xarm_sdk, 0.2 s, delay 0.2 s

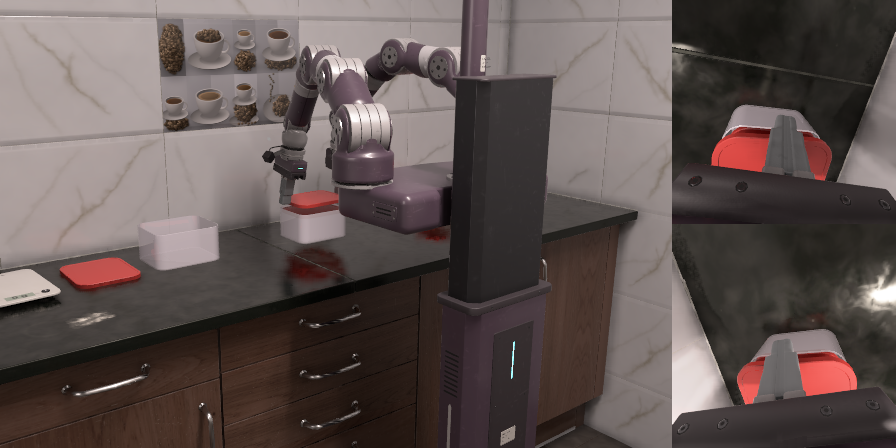R 583 -154 972, 17 -8 -98, -98 1 -17, 0. L 584 39 970, 17 8 -98, 99 -2 17, 0. Base. Camera -1072 1116 1411, 77 -59 -25, -60 -80 0
right.set_servo_cartesian([582.5, -153.6, 972.2, -170.0, -4.2, -91.4])
right.set_gripper_position(0)
left.set_servo_cartesian([583.9, 38.8, 970.3, 170.4, -4.9, 89.8])
left.set_gripper_position(0)
base.move(0.0, 0.0, 0.0)

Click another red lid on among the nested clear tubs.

right.set_servo_cartesian([582.9, -144.2, 948.8, -169.7, -1.7, -91.3])
left.set_servo_cartesian([585.9, 29.8, 951.8, 169.9, -4.1, 89.4])
base.move(0.0, -0.2, 0.0)
